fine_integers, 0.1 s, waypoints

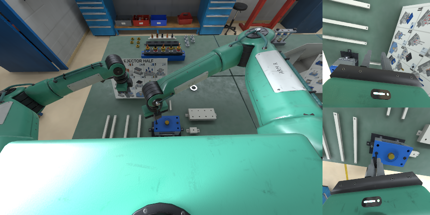R 352 21 217, -2 0 -100, 34 -94 -1, 5. L 520 189 213, 1 0 -100, 100 -2 1, 30. Base. Head -2 61. Camera 122 0 747, 48 -1 -88, -3 -100 0
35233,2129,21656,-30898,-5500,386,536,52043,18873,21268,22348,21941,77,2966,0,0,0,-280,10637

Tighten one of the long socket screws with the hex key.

35192,2171,21733,-29960,-9581,379,47,52061,18881,21275,22305,21915,-17,2965,0,-2,-1,-276,10638
